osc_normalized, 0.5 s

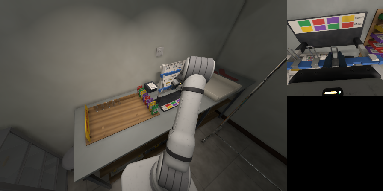R 635 -322 172, 33 7 -94, -23 97 -1, 19. Base. Head -14 41. Camera 5 129 715, 73 -18 -66, -24 -97 0

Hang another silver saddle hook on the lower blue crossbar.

[0.003, -0.001, -0.057, 0.000, 0.000, 0.000, 1.00, 0.000, 0.000, 0.000, 0.000, 0.000]
